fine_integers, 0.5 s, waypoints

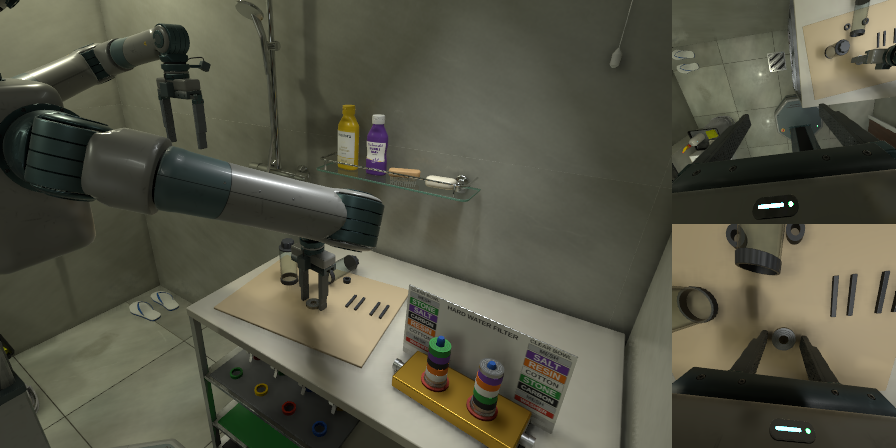R 560 -287 24, 0 0 -100, -12 -99 0, 60. L 490 103 445, 0 0 -100, 0 -100 0, 128. Base. Camera -158 -860 678, 75 52 -41, 57 -82 1
56044,-28722,2401,-31348,1913,12,6033,49034,10318,44529,-31398,-11,27,12800,0,0,0

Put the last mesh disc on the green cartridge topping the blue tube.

56038,-28694,2078,-31336,1911,15,3731,49003,10312,44542,-31407,-9,27,12800,14,3,0
